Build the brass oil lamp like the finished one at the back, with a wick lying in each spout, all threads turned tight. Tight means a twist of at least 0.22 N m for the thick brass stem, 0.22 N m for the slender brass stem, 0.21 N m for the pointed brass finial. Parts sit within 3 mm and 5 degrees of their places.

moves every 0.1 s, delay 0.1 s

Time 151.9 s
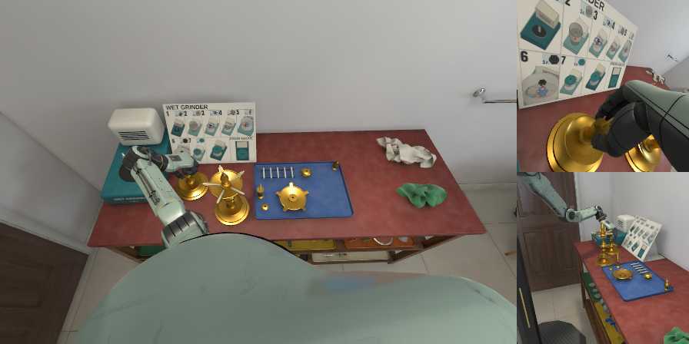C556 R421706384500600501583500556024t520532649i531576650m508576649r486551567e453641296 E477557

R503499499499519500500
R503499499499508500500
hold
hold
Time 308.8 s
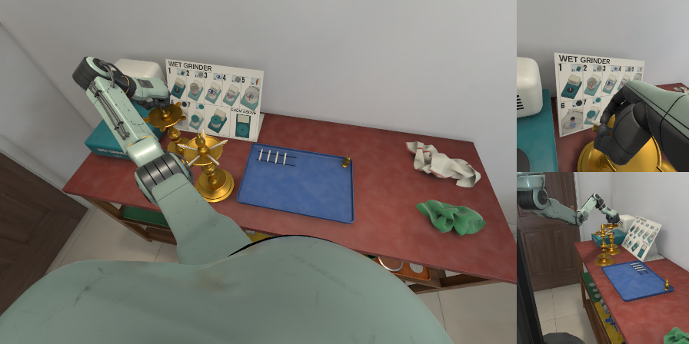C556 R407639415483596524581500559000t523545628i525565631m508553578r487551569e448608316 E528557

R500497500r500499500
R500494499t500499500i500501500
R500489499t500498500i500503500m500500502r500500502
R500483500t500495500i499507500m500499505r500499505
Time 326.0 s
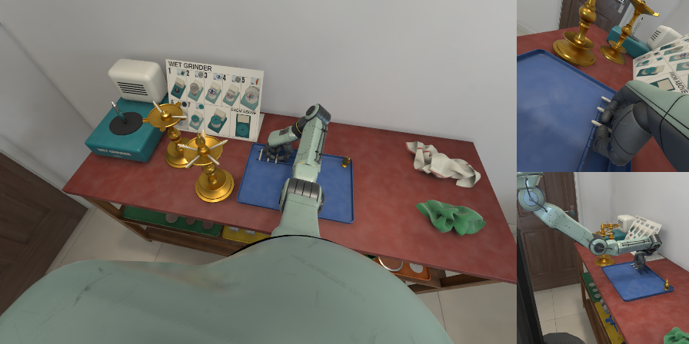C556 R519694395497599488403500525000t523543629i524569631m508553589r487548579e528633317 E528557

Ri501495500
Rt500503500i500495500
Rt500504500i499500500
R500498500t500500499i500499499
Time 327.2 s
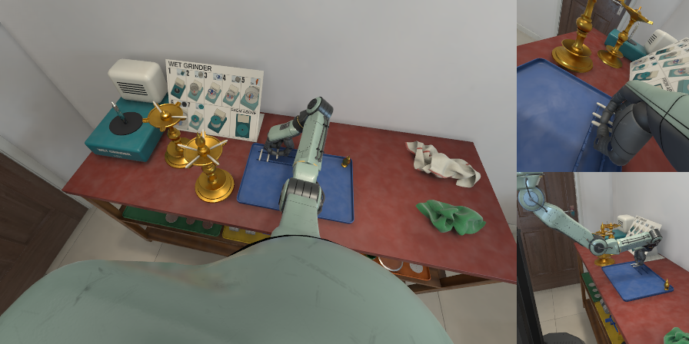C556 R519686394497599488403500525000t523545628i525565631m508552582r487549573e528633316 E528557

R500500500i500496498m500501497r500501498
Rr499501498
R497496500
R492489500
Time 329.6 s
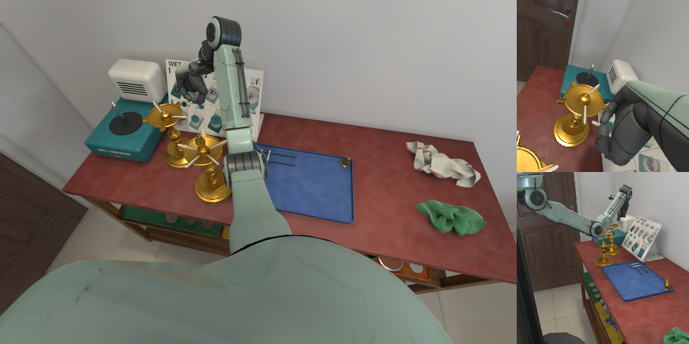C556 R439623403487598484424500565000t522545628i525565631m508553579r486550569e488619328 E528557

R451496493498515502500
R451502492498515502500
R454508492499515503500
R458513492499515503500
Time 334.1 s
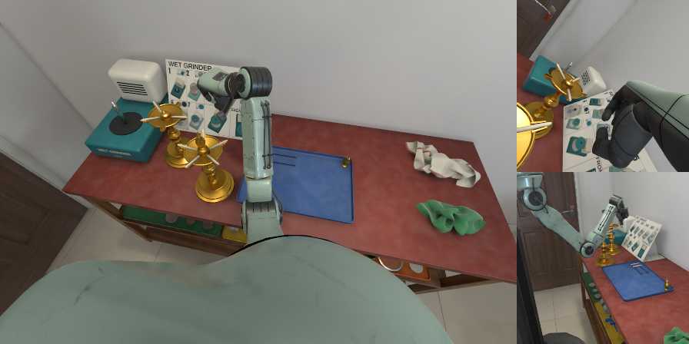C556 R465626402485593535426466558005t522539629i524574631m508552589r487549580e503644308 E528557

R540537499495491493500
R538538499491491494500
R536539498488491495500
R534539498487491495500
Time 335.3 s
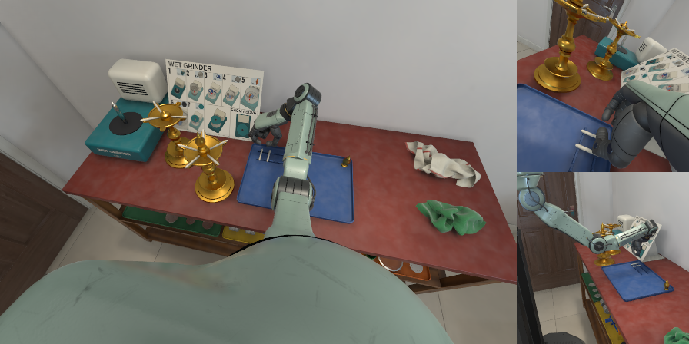C556 R506675398494599486404498528005t522539629i524574631m508552589r487549580e522632319 E528557

R509522500497495500500
R506517500498496500500
R503509499
hold
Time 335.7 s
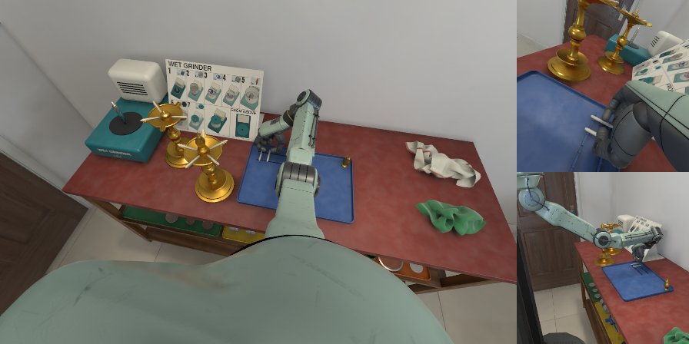C556 R511686397496598479402500519005t522539629i524574631m508552589r487549580e525624325 E528557

R500500500
hold
hold
R500503500
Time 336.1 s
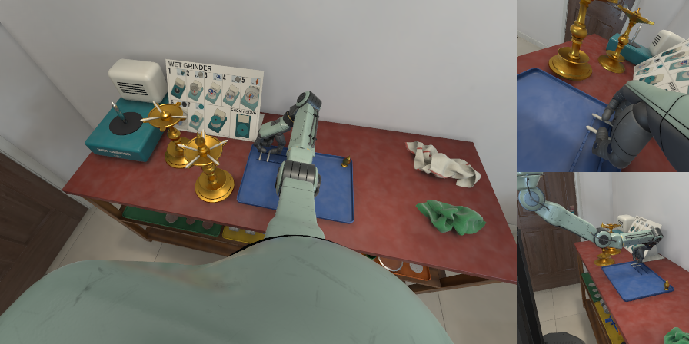C556 R511686397496598479402500519005t522539629i524574631m508552589r487549580e525624325 E528557

R500507500501501500500
R500510501
R500512500
R500511500
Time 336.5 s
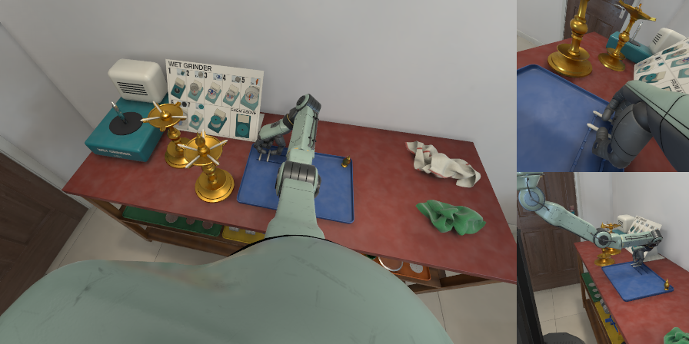C556 R511689398496598480402500520005t522539629i524574631m508552589r487549580e525625325 E528557

R500510500
R500508500
R500506500
hold
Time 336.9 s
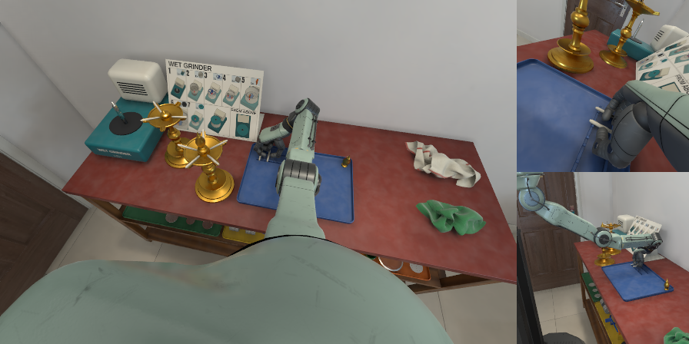C556 R511694397496598480402500520005t522539629i524574631m508552589r487549580e525624325 E528557

hold
Rt500501500i500498500
Rt500504500i500495500
hold
Rt500504500i500495500
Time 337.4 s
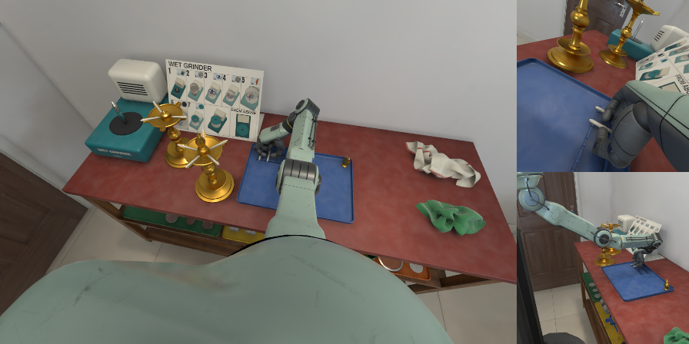C556 R511694398496598480402500520002t522541629i524571631m508552589r487549580e525623326 E528557

Rt501503500i501495500
Ri501495500
Rt500503500i501494500
R500502499t500503500
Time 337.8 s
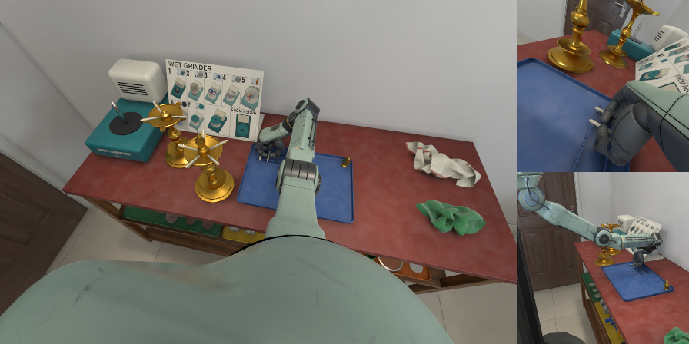C556 R511694398496598480402500520000t522544629i525567631m508552589r487549580e525623326 E528557

Rt500504500i500497500
R500498499t500501498i500498498
R500494500t501503498i501496497m500500497r500500497
R500491500m500500496r500500496
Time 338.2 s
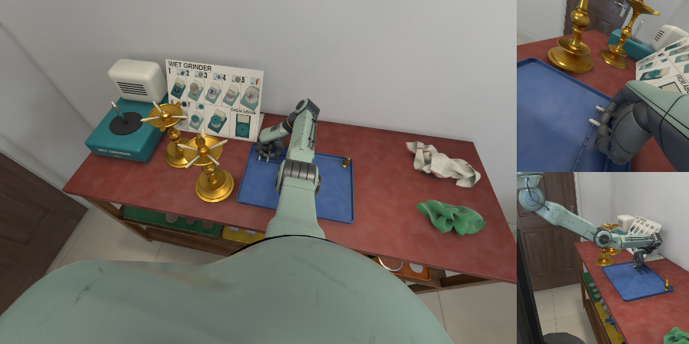C556 R511693397496598480402500520000t522545629i525565631m508552589r487549580e525624325 E528557

R500488500
R500486500t500502499i500497499m500500496r500500497
R500485500m500500496r500500497
R500491500r500501497
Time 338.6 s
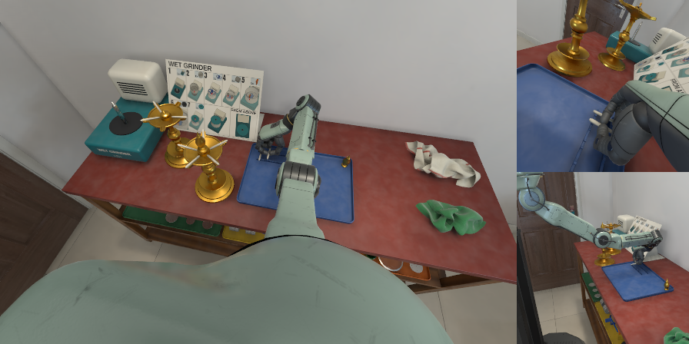C556 R511688398496598480402500520000t523545629i525564631m508553585r487549576e525625324 E528557

R500497500t500503499
hold
hold
R500498500
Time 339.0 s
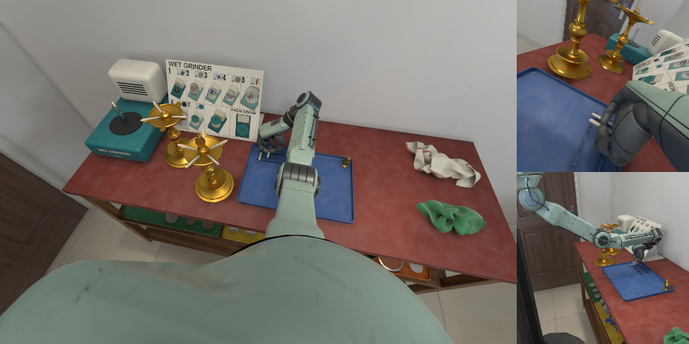C556 R511686397496598480402500520000t522544629i525564631m508553582r487550573e525625324 E528557

R500492500e500491500
R500483500e500482500
R500477500e500479500
R500475499e499481499
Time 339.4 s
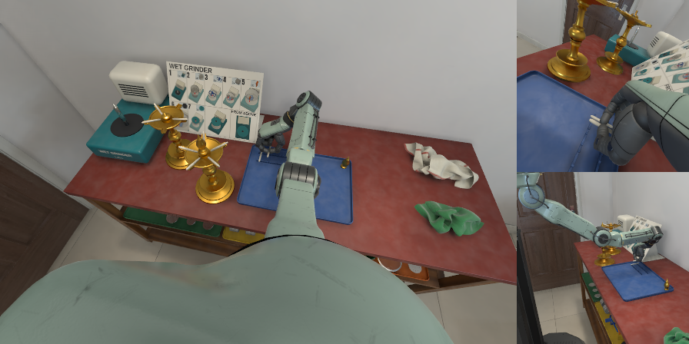C556 R511686397496598480402500520000t522544629i525564631m508553582r487550573e525625324 E528557

R500477500e499481500
R500482500e500480500
R500489500e500480501
R500496500
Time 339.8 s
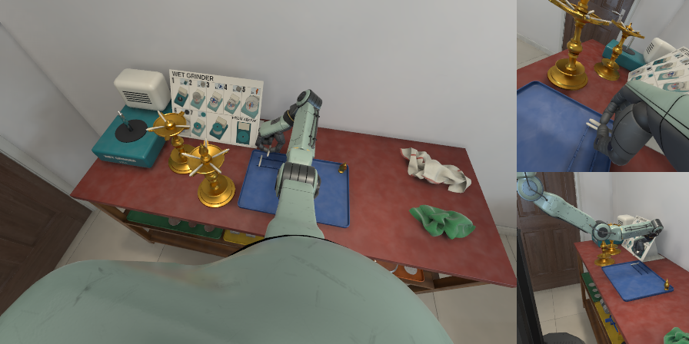C556 R511685397496598480402500520000t522544629i525564631m508553582r487550573e525625324 E528557

hold
hold
hold
hold
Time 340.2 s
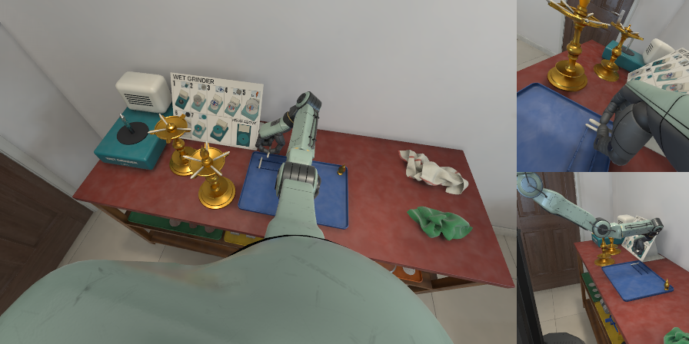C556 R511686397496598480402500520000t522544629i525564631m508553582r487550573e525625324 E528557

R494493501500501500500
R488486502
R483480503
R479476505500501499500
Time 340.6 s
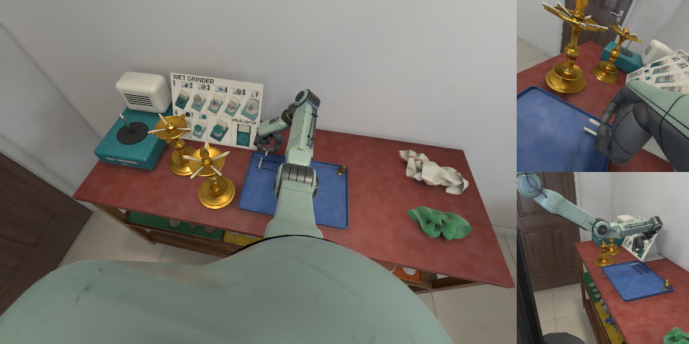C556 R508683398496598480402500521000t522544629i525564631m508553582r487550573e523626324 E528557

R473472507
R469469508501501500500
R466468509501502500500
R463468509501502500500
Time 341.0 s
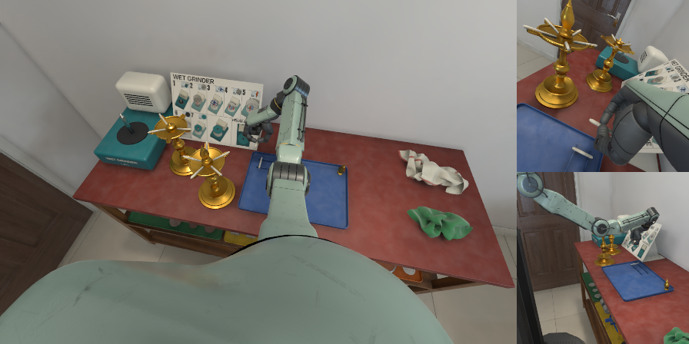C556 R497671401497598481403501522000t522544629i525564631m508553582r487550573e518625325 E528557

R462469509501502500500
R462471509501503500500
R461471508502504500500
R460472507502504500500
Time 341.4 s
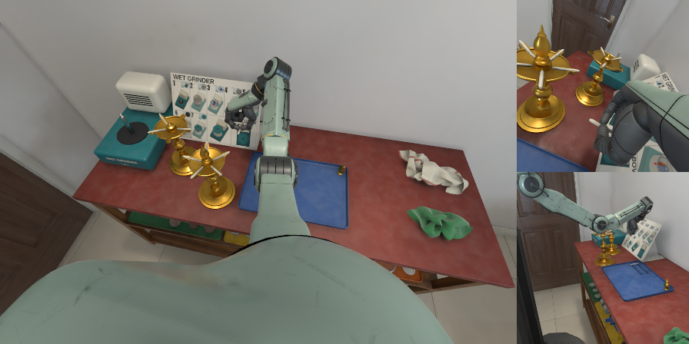C556 R480657405497598483403501526000t522544629i525564631m508553582r487550573e510622328 E528557

R459474507502504500500
R458477507502505500500
R456480507503506500500
R454484506503506499500
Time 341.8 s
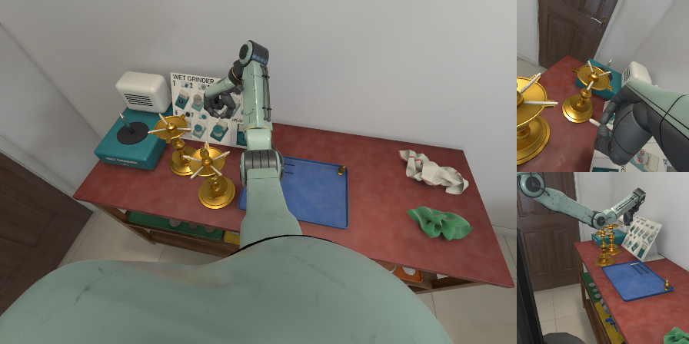C556 R462646408496599486405501533000t522544629i525564631m508553582r487550573e500618331 E528557

R453490506504506499500
R452497506504506499500
R455504505503507499500
R460510505503507499500
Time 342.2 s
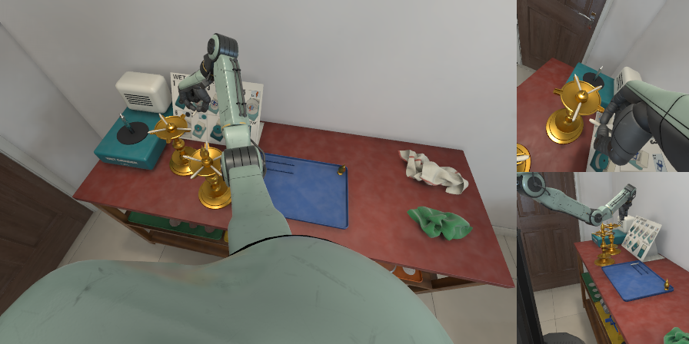C556 R441641411497600491409501541000t522544629i525564631m508553582r487550573e488616331 E528557

R468514504503505499500i501497498m500500499
R475515503503504499500t500504498m500500498r500501499
R484515502503504500500i501496497r500501498
R490513501502503500500m500501498
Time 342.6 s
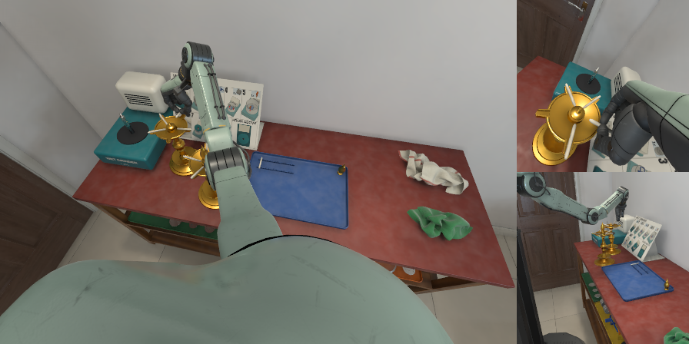C556 R426646414499600495413501549000t522545629i525564631m508553581r487550572e480616328 E528557

R496507501i500496498m500501498r500500498
Rt500502499i500497499m500500499r499500500
Rm500499501
Rm500499502r500499502
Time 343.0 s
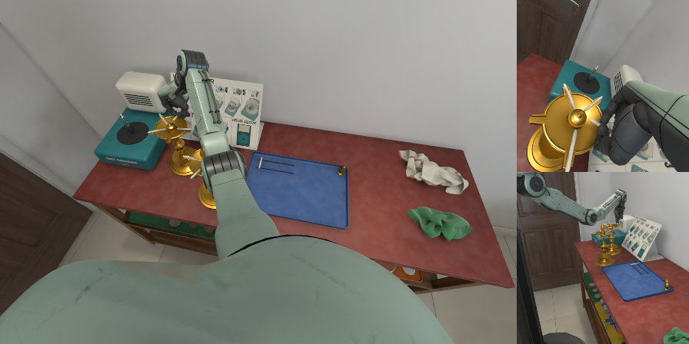C556 R423650414499600496414501551000t522545629i525564631m508554579r487550570e479617327 E528557

R500500500t500503499m500500502
R500504501
R500507501500499500500
R500509501
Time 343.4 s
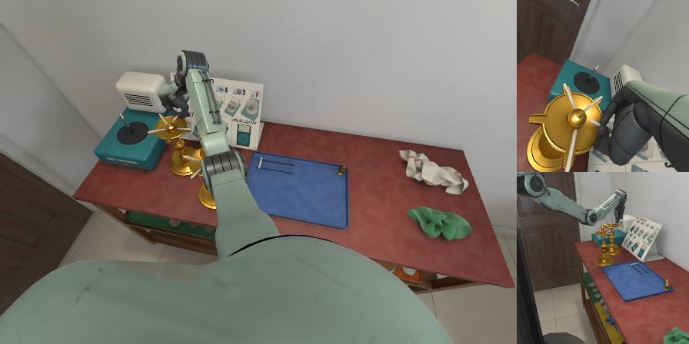C556 R423651414499600496414501551000t522545629i525564632m508553581r487549572e479618327 E528557

R500509501
R500507500
R500505499
hold
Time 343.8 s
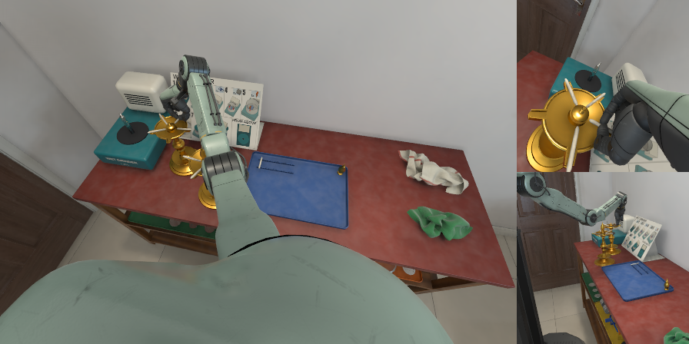C556 R423654415499600496414501551000t522545629i525564632m508553581r487549572e479618327 E528557

hold
hold
hold
Rt500502499i500498499m500500501
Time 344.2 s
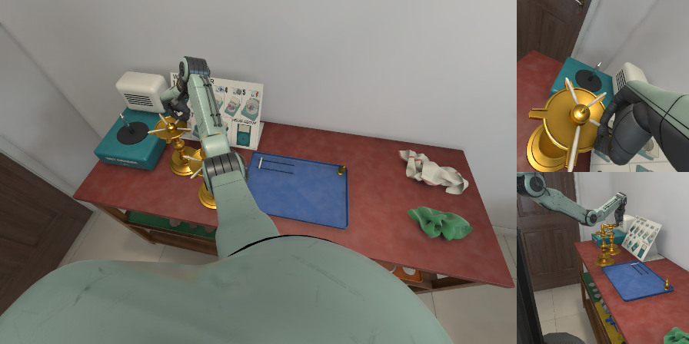C556 R423655414499600496414501551000t522545629i525564632m508553581r487549572e479618326 E528557

R500499500t500501500i500499500m500500501
R500498500t500499500i500501500m500500499
R500497500m500500499
R501493500t500498500i500502500
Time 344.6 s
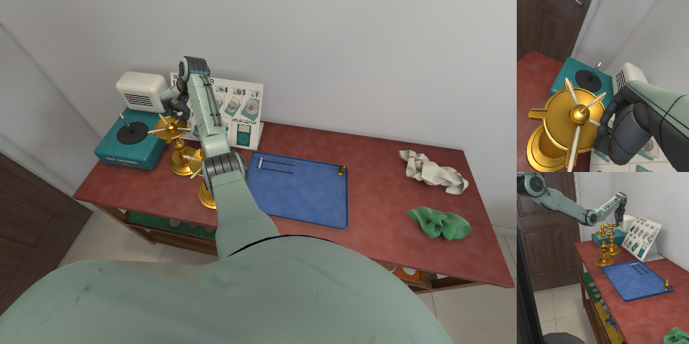C556 R423655414499600496414501551000t522545629i525564632m508553581r487549572e479618326 E528557

R501489500t500497500i499505500m500500503r500500502
R500483500t500494500i499508499r500499505
R501479500500499500500t500494500i499508499r500499506
R505473499502498501500t500496499m500500503
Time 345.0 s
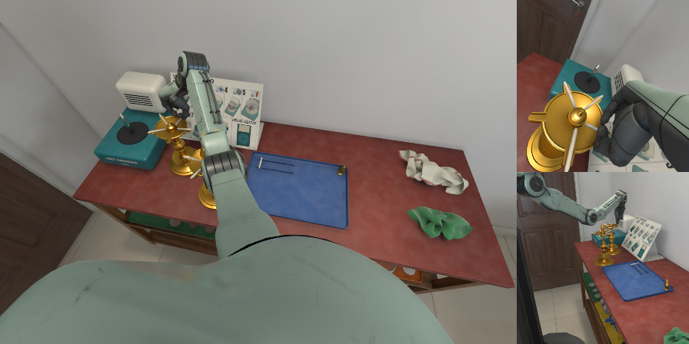C556 R423650414499600496414501551001t522541629i524569632m508553583r487549574e479617327 E528557

R513471498504497502500t500500499r500500503
R528476496507495503500t500501500m500500503
R542484494510495504500m500500503
R548495492513494504500
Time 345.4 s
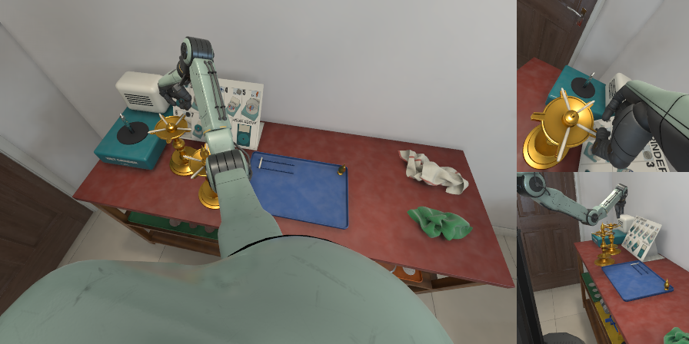C556 R432638414495600506411493545006t522539628i524575631m508553586r487548579e486622326 E528557

R550505491515493503500m500500502
R549514489515493502500m500500502
R547520488514494501500
R545526488511495499500
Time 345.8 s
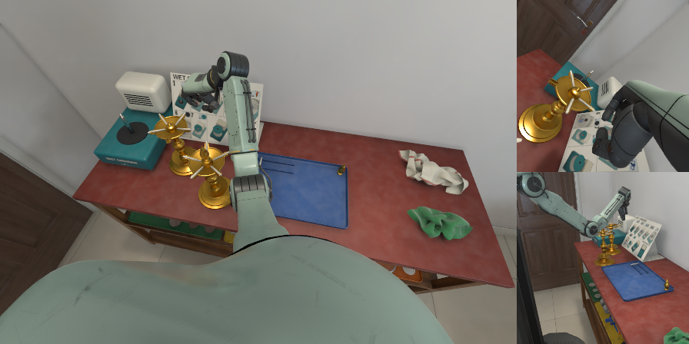C556 R450639411489596525408481535006t522539629i524575631m508552589r487548579e496634318 E528557

R542530489509495498500
R539533489505496497500
R537535489501497496500
R536535491497498496500
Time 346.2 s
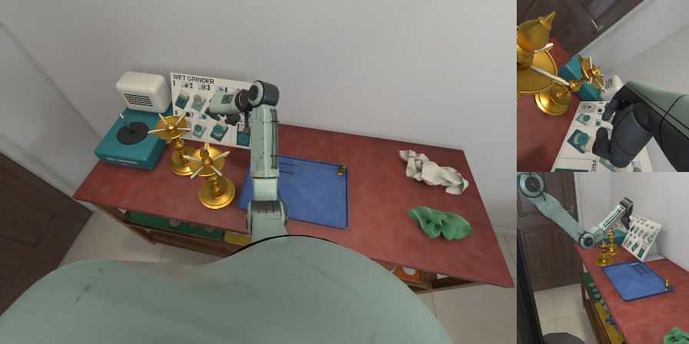C556 R469651406489592538406479525006t522539629i524575631m508552589r487548579e506645306 E528557

R534536492493498496500
R533537493489499496500
R531538494486499496500
R528538496484499497500
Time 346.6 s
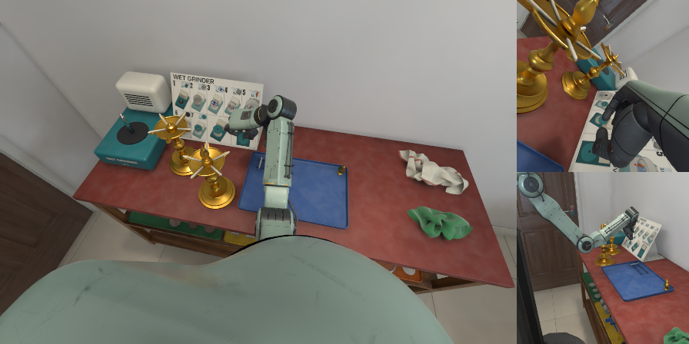C556 R485668402493595529404486524006t522539629i524575631m508552589r487548579e512647303 E528557

R526539496482499497500
R522537497484499498500
R518534498486499499500
R514531499489499499500
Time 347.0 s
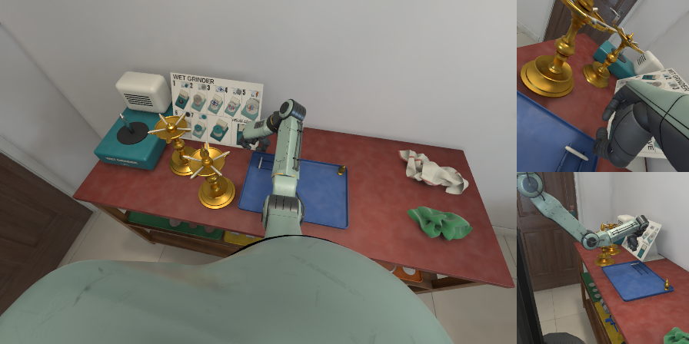C556 R497687399496600502403496524006t522539629i524575631m508552589r487548579e517639313 E528557

R511529499491499499500
R508524499494499499500
R505518500497500499500
R502511500499500500500
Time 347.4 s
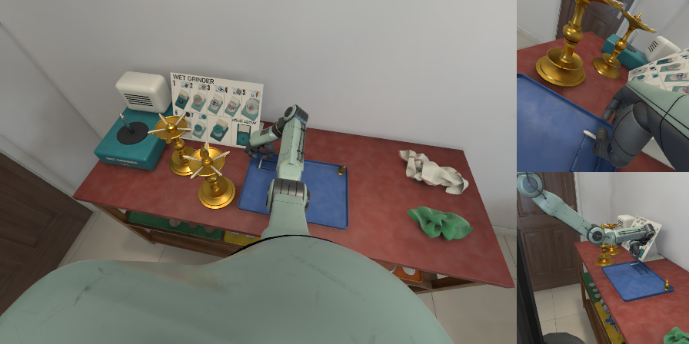C556 R501698398497599489403500522006t522539629i524575631m508552589r487548579e519633318 E528557

hold
R500500500
hold
hold
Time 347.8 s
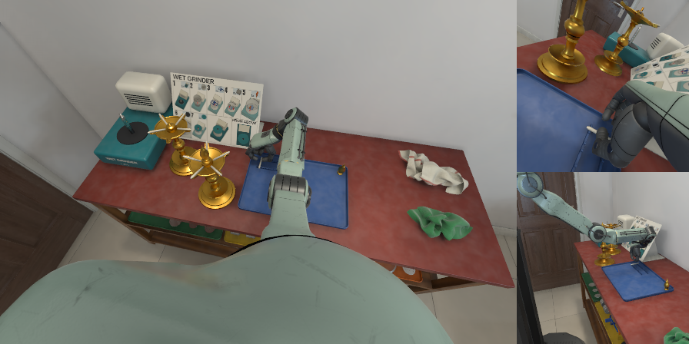C556 R502701398497599488403500522006t522539629i524575631m508552589r487548579e520632319 E528557

R500502500
R500506500
R500509500500499499500
R500511499
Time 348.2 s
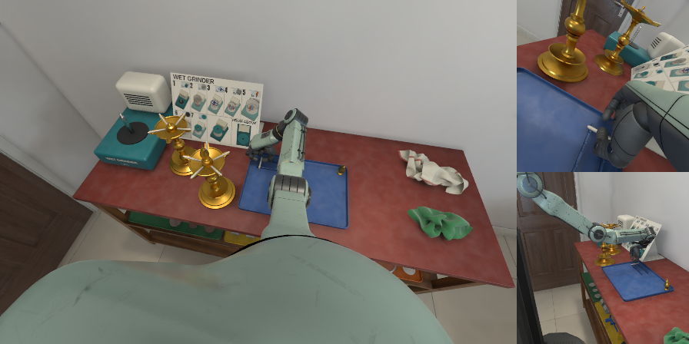C556 R502702398497599488403500522006t522539629i524575631m508552589r487548579e520632320 E528557

R499512499
R500511500
R500508500
R500506500
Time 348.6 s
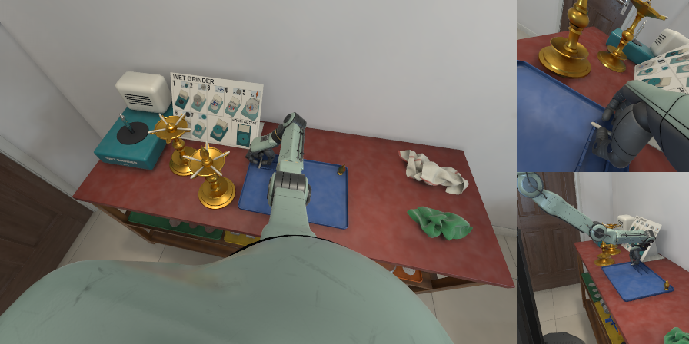C556 R502708398498599488402501521006t522539629i524575631m508552589r487548579e520630321 E528557

R500503500
hold
hold
hold
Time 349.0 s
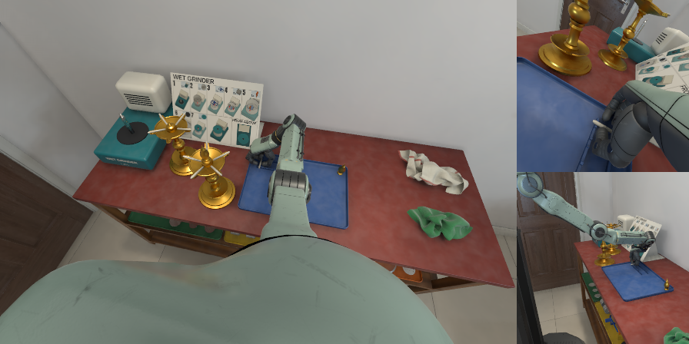C556 R502709398498599488402501522006t522539629i524575631m508552589r487548579e520629322 E528557

Rt500502500i500497500
Rt501504500i501495500
Ri501495500
Rt500504500i501494500
Rt500503500i501495500
Ri500495500
